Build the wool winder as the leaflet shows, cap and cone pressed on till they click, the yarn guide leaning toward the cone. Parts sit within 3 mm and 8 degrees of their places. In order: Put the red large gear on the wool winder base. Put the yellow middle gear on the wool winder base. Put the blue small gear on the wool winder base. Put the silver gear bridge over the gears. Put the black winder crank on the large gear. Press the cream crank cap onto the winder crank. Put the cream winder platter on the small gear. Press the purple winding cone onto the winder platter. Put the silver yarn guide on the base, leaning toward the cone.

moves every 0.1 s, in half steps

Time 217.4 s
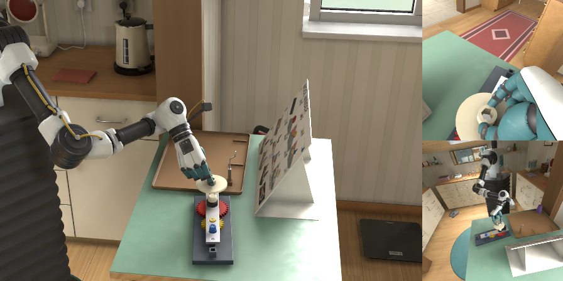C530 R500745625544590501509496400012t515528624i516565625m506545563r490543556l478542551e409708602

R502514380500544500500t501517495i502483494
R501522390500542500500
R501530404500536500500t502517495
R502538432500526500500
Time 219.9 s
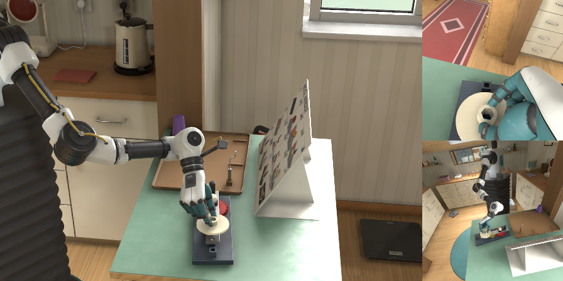C530 R500759599540591487473498404012t515528624i516565625m506545563r490543556l478542551e411707604

R500516498
R500518498500496500500
R500516496500492500500
R500516494500486500500
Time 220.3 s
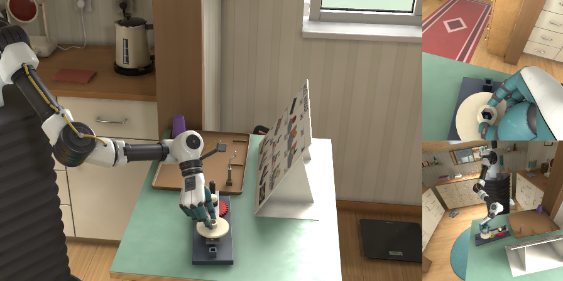C530 R500761599541591488476498403012t515528624i516565625m506545563r490543556l478542551e411708605

R500512494500482500500
R500510496500486500500
R500506496
hold
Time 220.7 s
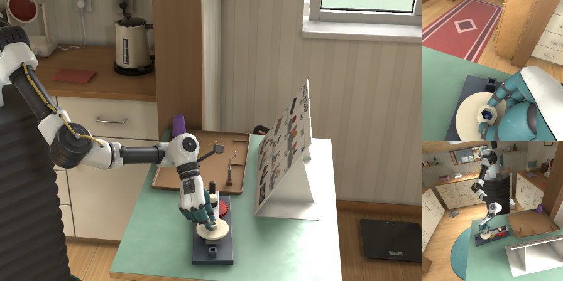C530 R500762599542590491483498401012t515528624i516565625m506545563r490543556l478542551e409707601

hold
hold
Rt502509498i501490498
R500500496t500502500i500498500
Rt500498500i500502500
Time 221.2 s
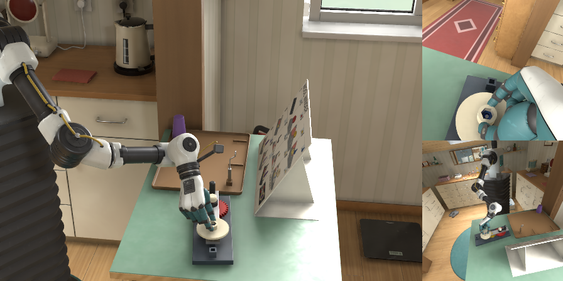C530 R500762599542590491483498401013t515527624i516566626m506545563r490543556l478542551e409707601

Rt499496500i500503500
R502504498t500492500i500508500m500500502r500499501l500499501
Rt500492500i500508500m500499505r500500503l500500503
Ri499506500m500500506r500499504l501498505
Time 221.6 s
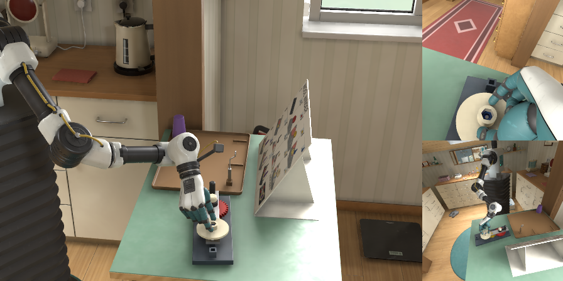C530 R500762599542590491483498401024t515520624i516573626m506545565r490542557l478541552e409707601

Rm500500506r500498507l500499503
R500502496m500500505l501498505
R500492496m500499504r500499504
R500476500500498500500t500494500i500506500m500499503r500500502
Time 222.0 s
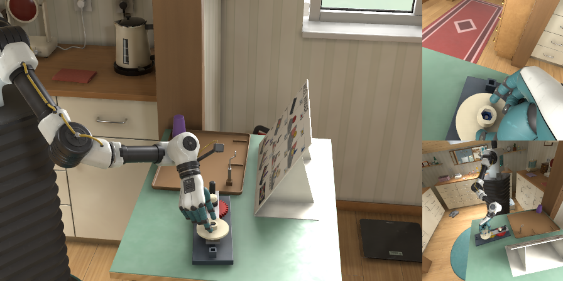C530 R500761599542590491483498401027t515518624i515576626m506544572r490540564l479539558e409706601

R500456506500496500500r500500502
R495446522500490502500l500500501
R488444550500478502500
R480452575500466502500
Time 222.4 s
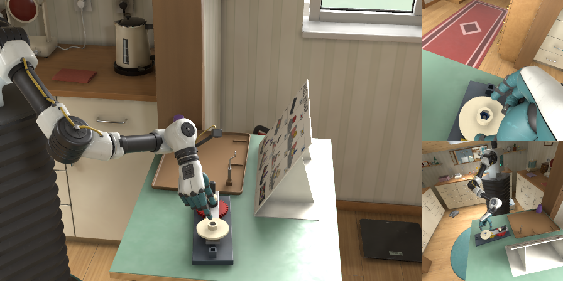C530 R500751604542591494490498400035t515512624i515581625m506543574r490540566l479539559e410698594

R477468591500460502500
R477480599502458500500
R477492603502456500500
R479496603502456500500
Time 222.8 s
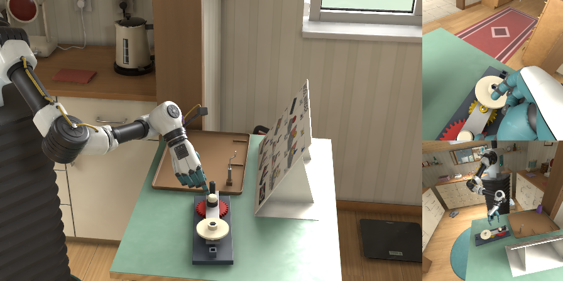C530 R495746625542591506518498402036t515512624i515581625m506543574r490540566l479539560e408698592

R479502603502456502500
R479502605502456500500
R479502607502454500500
R479502607502456500500
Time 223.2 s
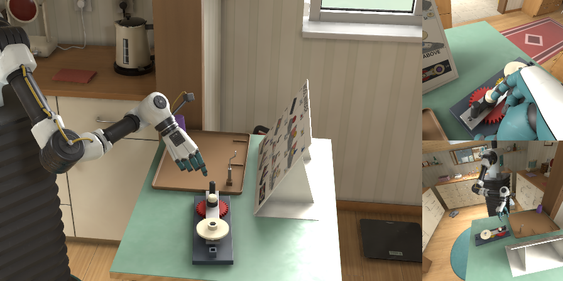C530 R491746648537591518546499411036t515512624i515581625m506543574r490540566l479539560e402713602

R481502607502456500500
R481502607502456500500
R481504607500456500500
R481504607500456500500
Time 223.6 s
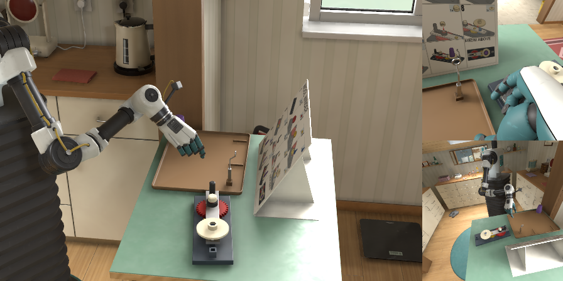C530 R487746670529591528570499429036t515512624i515581625m506543574r490540566l479539560e396725618

R481504607502456500500
R481502607502456500500
R481502605502456500500
R481504605502456500500
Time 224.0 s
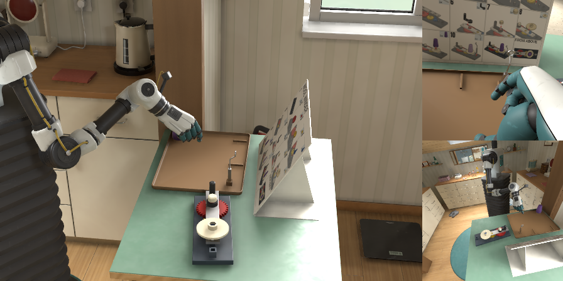C530 R483745693520591536588500453036t515512624i515581625m506543574r490540566l479539560e392732636

R481504607502456500500
R481504607502456500500
R481502609500456500500
R481504607500456500500
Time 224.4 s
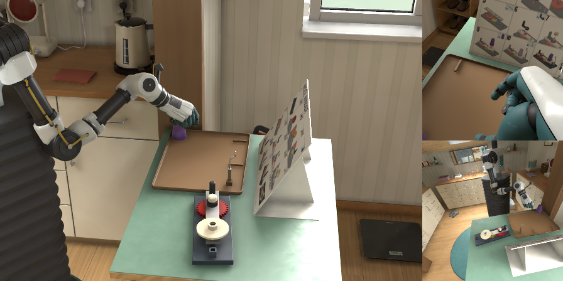C530 R478746716508591540598500482036t515512624i515581625m506543574r490540566l479539560e389733653

R481504607502458500500
R483508601502460502500
R485510591502464502500
R488516574500468500500
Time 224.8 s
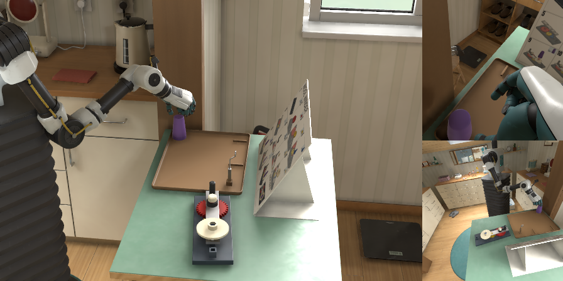C530 R474747737495591541600501509036t515512624i515581625m506543574r490540566l479539560e389730667

R492524550500478500500
R495528530502486500500
R498526510
R500520498
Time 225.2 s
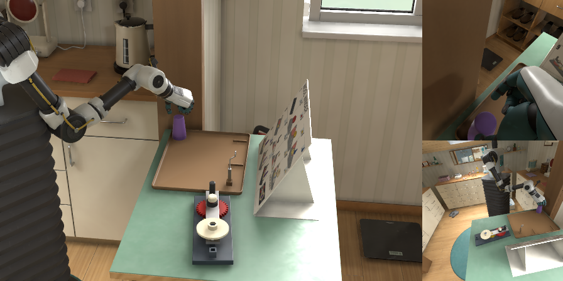C530 R473751746491591540598501521036t515512624i515581625m506543574r490540566l479539560e390729672

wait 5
R502502494
hold
hold
R500508494
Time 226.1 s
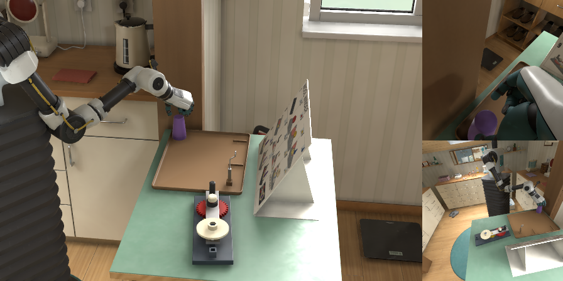C530 R473752745491591540598500521036t515512624i515581625m506543574r490540566l479539560e389729672

R500516492
R500528492500502500500
R500534494t500506500i500495500
R500530496
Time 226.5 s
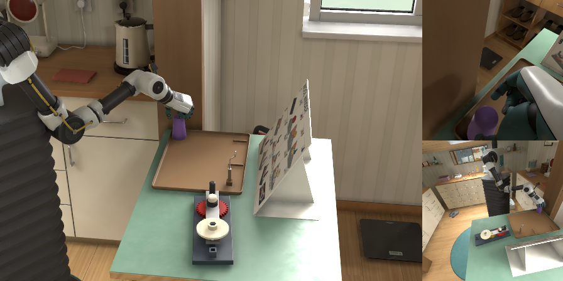C530 R472756745491591540598500520034t515513624i515580626m506543574r490540566l479539560e388729671

R500522494500500500500t500506500i500495500
Rt500504500i500495500
Rt500504500i500495500
Rt500504500i500495500
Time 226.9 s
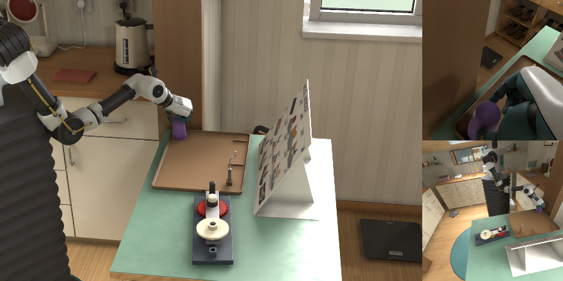C530 R472759745491591540598500521024t515519624i515574626m506543574r490540566l479539560e388730671

Rt500504500i500494500
Rt500499500i500494500
Rt500504499i500495499
Rt501513497i502489497m500500498r500500498l500501498
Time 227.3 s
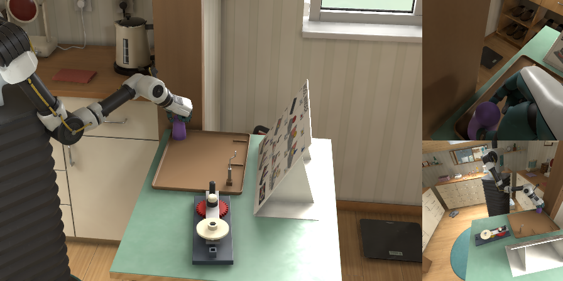C530 R472759745491591540598500521022t515519625i515570626m506543574r490540566l479539560e388730671

Rt502522495i503484495m500500497r500500497l501500497
Rt502521495i503482495m500500497l501501497
R500496496t502521495i502481495m500500497r500500497l501501497
R500486496i501481494m500500497r500500497
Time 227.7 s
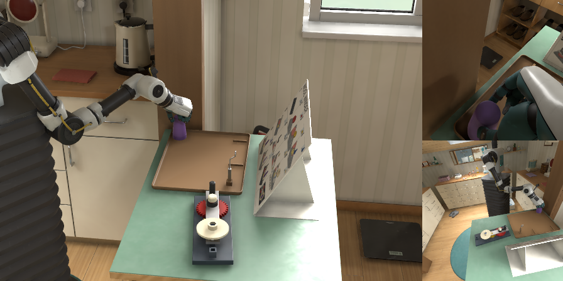C530 R472759745491591540598500521019t515522624i516569625m506543570r490540563l479540556e388730671

R502466494m500500497r500500497l500500498
R502444490500502500500m500500497r500500497l500500498
R505422480500508500500
R509406464500514500500m500500497r500501497l500501498
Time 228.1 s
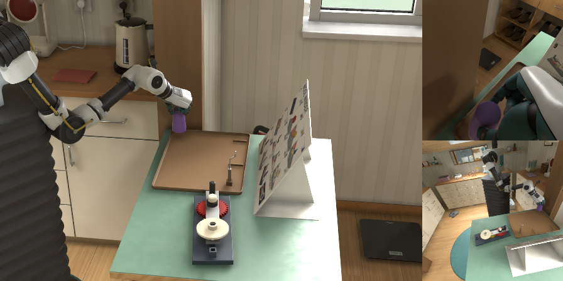C530 R472748744492591540598500519019t515522624i514569625m507543567r490540559l479540553e389729671

R516406439500524502500
R521418415500534504500
R525444397500542504500m500501498r500501499l500501499
R528464383500550504500
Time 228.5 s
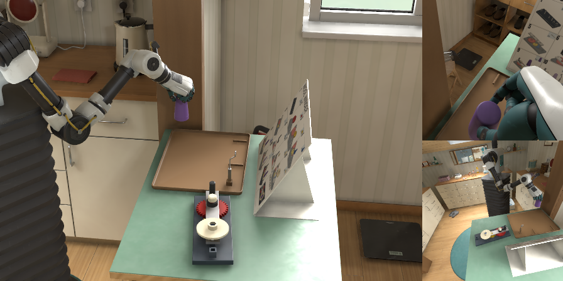C530 R476731730499591541600501498019t515522624i514569625m507544564r490541557l478541552e394729667

R530484377500552504500
R532496375500552504500m500501499r499501499
R532504375500554504500
R530504375502554504500
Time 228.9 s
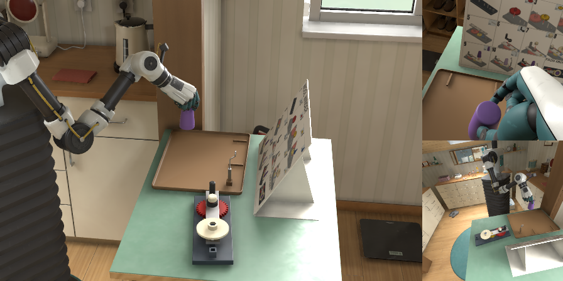C530 R482729708511591540593504464020t515522624i514569625m507545563r490542556l478542551e399729652

R530504373502554504500
R532504373502552504500
R532506373500554502500
R530504373502554502500
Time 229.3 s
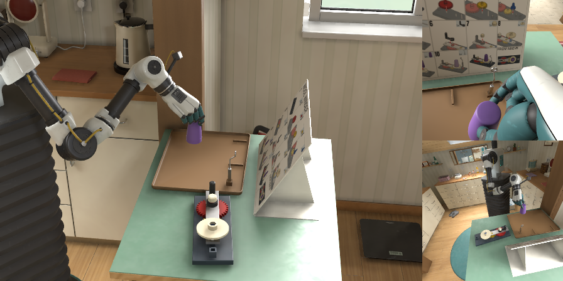C530 R488729684523591534574507433020t515522624i514569625m507545562r490543556l478542551e405725633

R530504373502554502500
R530502371502552502500
R528504379502548502500
R525502387502546500500
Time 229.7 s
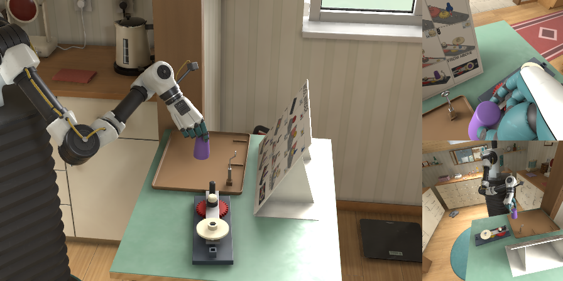C530 R494729661532591526546509412020t515522624i514569625m507545562r490543556l478542551e412714614

R521502405502538500500
R516500419502532500500
R510502438500524500500
R507502456500514500500
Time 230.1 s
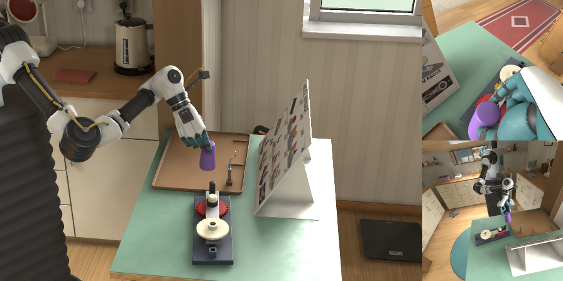C530 R498729646537591519525510404020t515522624i514569625m507545562r490543556l478542551e415705605

R503502470500508500500
hold
hold
hold
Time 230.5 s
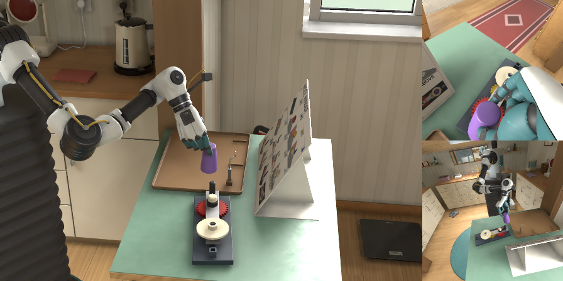C530 R499729644538591517521510403020t515522624i514569625m507545562r490543556l478542551e415703604

B502500496
Rt501521495 B510499485
B520498470
B530497455
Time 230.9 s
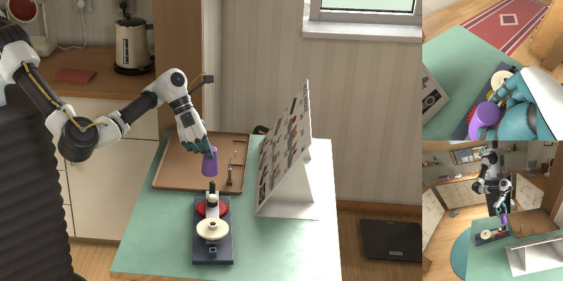C530 R500728637539591515515510402020t515522624i514569625m507545562r490543556l478542551e415704604

B537496444
R501506494 B541495437
B542494435
R496502491 B540494439
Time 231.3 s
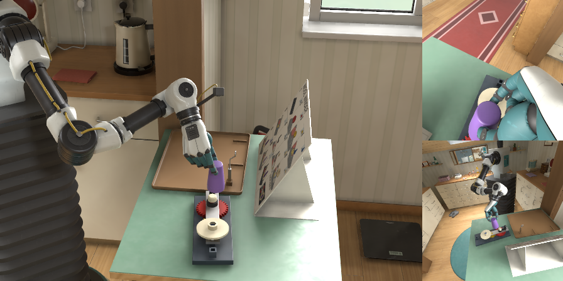C530 R503728616541591508497510401020t515522624i514569625m507545562r490543556l478542551e415704600

R503504495 B534494448
R514508504 B526496460
R520508508501500502500 B516498474
R517506511
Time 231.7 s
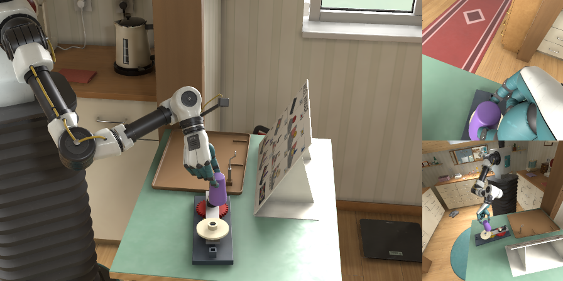C530 R505729604541591505487511401020t514522624i514569625m507545562r490543556l478542551e417708602

R507502508
hold
hold
R510508498500500500500
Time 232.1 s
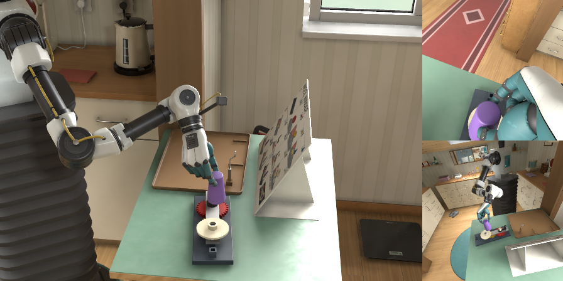C530 R503728604542591505487511401020t514522624i514569625m507545562r490543556l478542551e417709603

hold
R513506501
hold
hold
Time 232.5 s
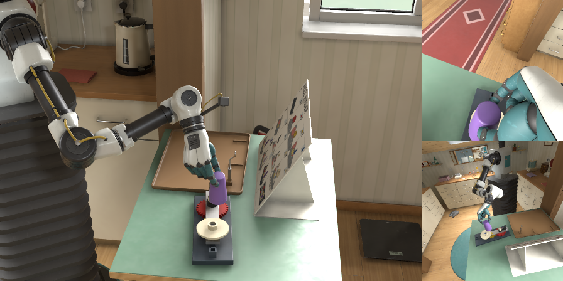C530 R504729605542591505487511401020t514522624i514569625m507545562r490543556l478542551e417709604

hold
R508504499
R507506497
R505506491
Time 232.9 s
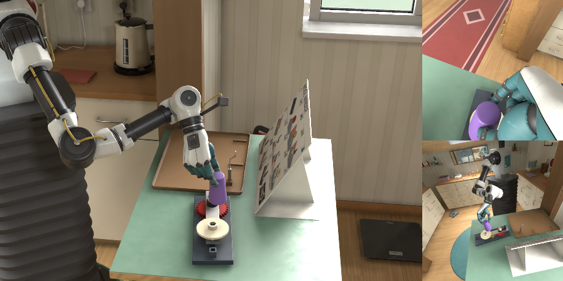C530 R504729604542591505487511401020t514522624i514569625m507545562r490543556l478542551e417709604

R500506483
R496508467502504499500
R490520459504506499500
R492540464
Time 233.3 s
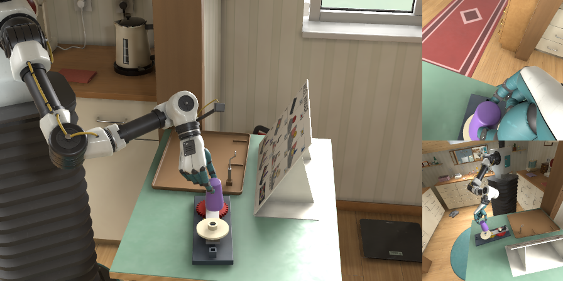C530 R501731598543590504485512402020t514522624i514569625m507545562r490543556l478542551e413702595

R498556477503504501500
R505558490
R509550496
R513534499
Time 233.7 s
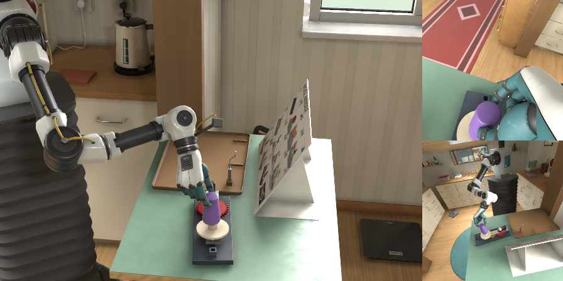C530 R500740596542591505484513402020t514522624i514569625m507545562r490543556l478542551e410704595

R510522498
R509512496
hold
hold
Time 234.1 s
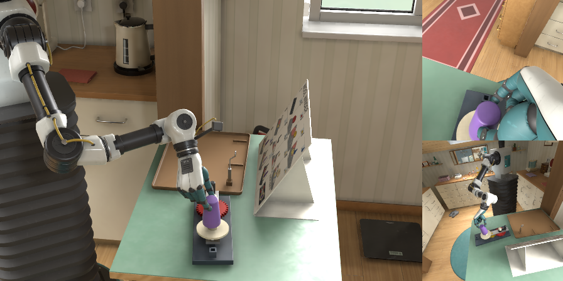C530 R500742595542591505484513402020t514522624i514569625m507545562r490543556l478542551e410706596

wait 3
R511504500
R512506504
hold
R512506502
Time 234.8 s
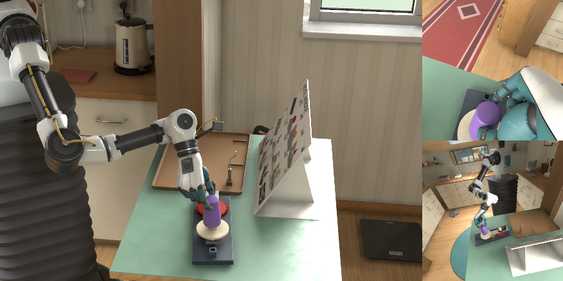C530 R500742596542591505484513402020t514522624i514569625m507545562r490543556l478542551e410707597

hold
hold
hold
R510508498
R509508496499502498500
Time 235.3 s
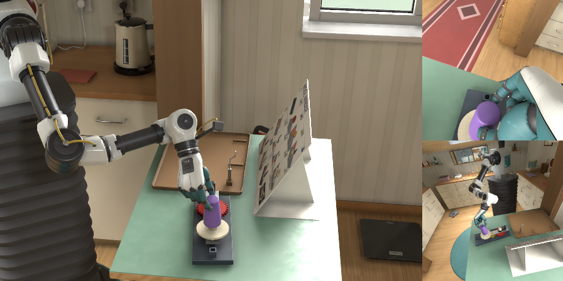C530 R500742596542591505484513402020t514522624i514569625m507545562r490543556l478542551e410707597

R509510496
R509510496499500498500
R510512498
R508510499
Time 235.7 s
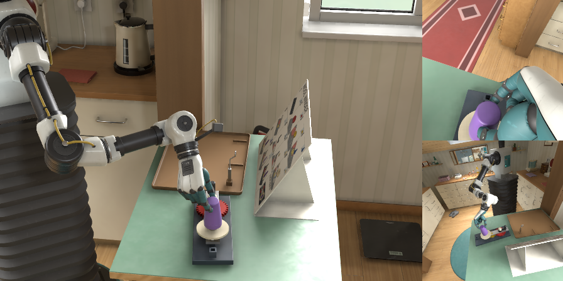C530 R500743596543590504484512402020t514522624i514569625m507545562r490543556l478542551e410707597

R508510503
R509508505
R509506507494500500500
R510506509489502500500
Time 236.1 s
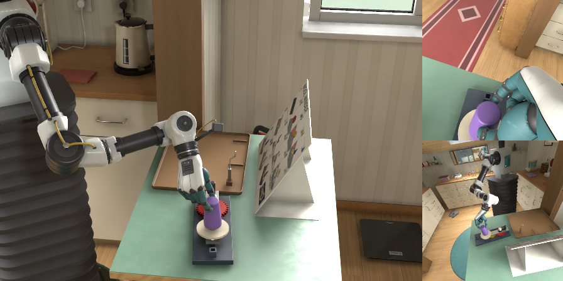C530 R500744597543590502484510402020t514522624i514569625m507545562r490543556l478542551e410709599

R509508512486502501500
R508508510486500503500
R507508506488500503500
R507510502492500501500
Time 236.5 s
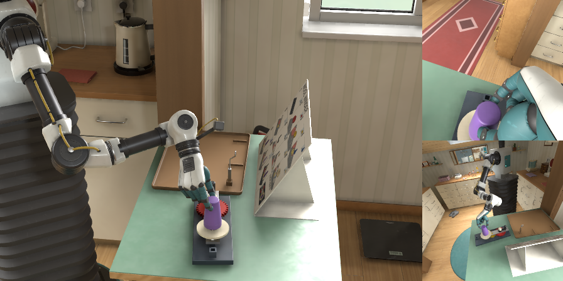C530 R500744598542591494484502401020t514522624i514569625m507545562r490543556l478542551e411715606

hold
R506508500498500501500
R506506500
hold
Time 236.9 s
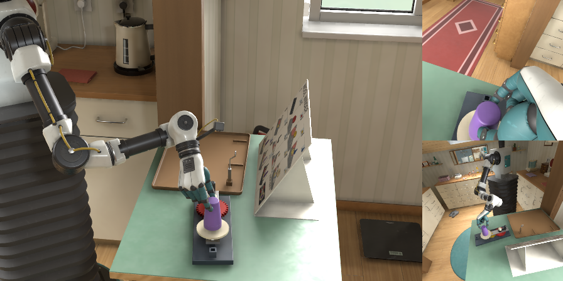C530 R500745598542591493484500401020t514522624i514569625m507545562r490543556l478542551e411716608

hold
hold
hold
R508506499
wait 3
R506512500t503531490i505471490m500500501
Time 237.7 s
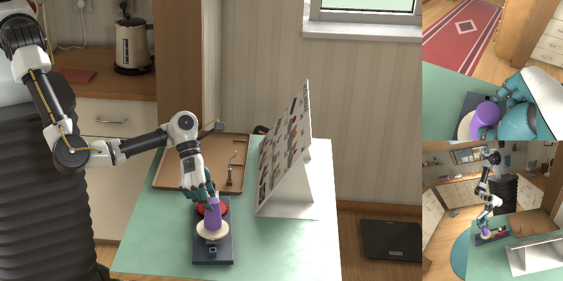C530 R501745598541591493484500401020t514522624i514569625m507545562r490543556l478542551e411716608

R506516500t504540483i507462483
R506522498t504541483
R506522498t505542482i507461481
R506524498i507460481m500500499
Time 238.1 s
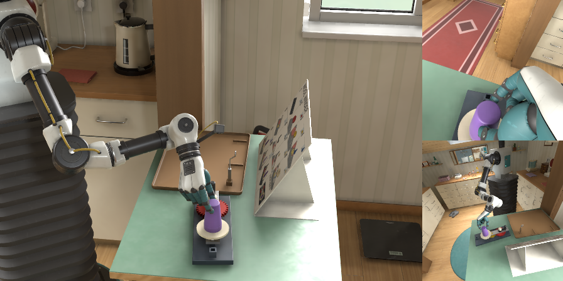C530 R501747598542591493484500401019t514524624i516569625m507545563r490543556l478542551e411717609

R506530498
R507534497
R506538498
hold
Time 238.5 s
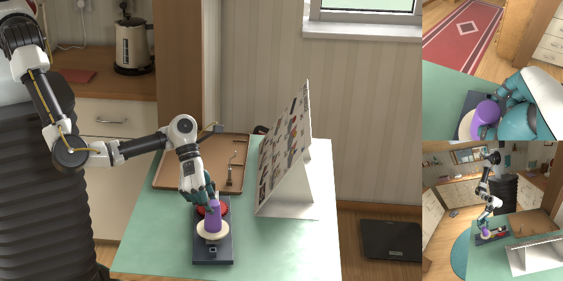C530 R501747598543590493484500401019t515524624i515570625m507545562r490543556l478542551e411718610

hold
hold
R506518498t503531489i505468488
R506504498t501511498i502488498
